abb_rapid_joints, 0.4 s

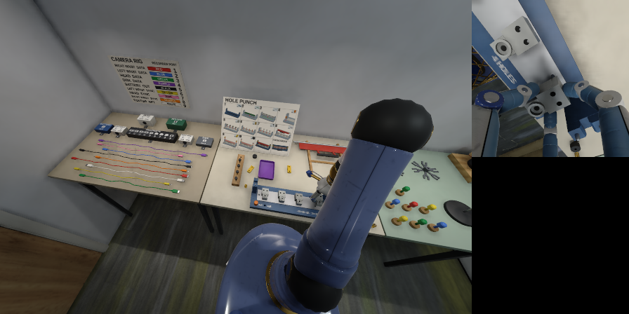R joints 9 31 -17 125 19 27 19, 397 -151 79, 0 0 -100, 50 -87 0, 34, tips 0 -24 147, 22 13 147, -22 13 146. Torso joints 573. Base. Camera 14 164 790, 61 11 -79, 18 -98 0
MoveAbsJ [9.1,30.8,-17.1,125.1,19.3,26.5,18.6], vmax, fine, tool0;
g_MoveTo 33.8;
Set_thumb [0.0,-24.3,146.8];
Set_index [21.7,13.0,146.9];
Set_middle [-21.7,12.5,146.2];
Set_torso [572.5];
Set_base [0.0,0.0,0.0];

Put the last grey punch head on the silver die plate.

MoveAbsJ [10.3,31.9,-16.2,124.6,20.1,26.2,17.6], vmax, fine, tool0;
g_MoveTo 18.8;
Set_thumb [0.0,-13.7,143.0];
Set_index [9.8,5.2,142.0];
Set_middle [-11.1,6.4,141.3];
Set_base [0.1,0.2,0.0];
